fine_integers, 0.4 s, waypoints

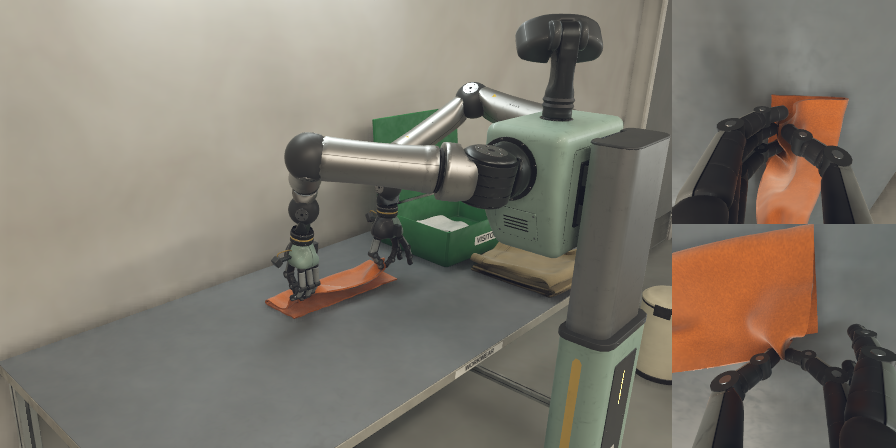R 525 -15 67, 0 1 -100, -18 -98 -1, 2, tips 0 -13 144, 23 78 145, 0 7 143, -23 78 145. L 560 290 64, 9 0 -100, 100 -3 9, 2, tips 0 6 142, 23 -5 144, 0 -14 147, -23 -6 144. Base. Camera -589 1351 814, 65 -68 -34, -72 -70 2
52519,-1529,6685,-31229,2783,6,195,0,-1258,14378,2303,7772,14522,0,707,14341,-2303,7758,14487,56036,28958,6379,22110,21373,984,241,0,578,14219,2303,-465,14400,0,-1433,14676,-2303,-566,14406,0,0,0

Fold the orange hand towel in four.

52937,-1575,7393,-31232,2780,19,0,0,-23,13834,2303,7822,14513,0,-747,13695,-2303,7847,14472,56401,28925,7095,22112,21376,969,0,0,-300,13840,2303,-410,14402,0,-263,14335,-2303,-251,14354,-11,0,1
